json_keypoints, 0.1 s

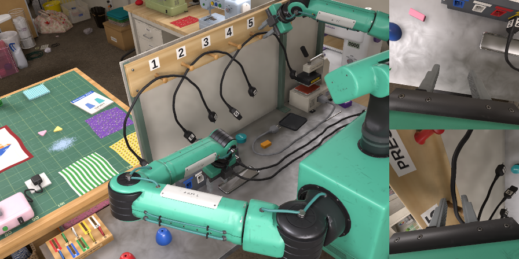R 744 -410 497, 74 4 -67, -67 15 -73, 28. L 520 88 168, 21 -1 -98, -3 -100 0, 56. Base. Camera -234 718 1127, 65 -48 -59, -65 -75 -10
{"right": {"points": [655.5, -415.1, 577.4, 760.2, -413.3, 514.1, 727.8, -406.1, 479.1]}, "left": {"points": [494.9, 89.5, 285.5, 518.4, 50.3, 168.2, 520.9, 126.4, 168.0]}, "base": [0.0, 0.0, 0.000]}

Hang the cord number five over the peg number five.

{"right": {"points": [655.3, -415.4, 576.8, 760.2, -413.5, 513.7, 727.8, -406.4, 478.6]}, "left": {"points": [494.9, 89.5, 285.5, 518.4, 50.2, 168.2, 521.0, 126.4, 168.0]}, "base": [-0.2, 0.0, 0.000]}
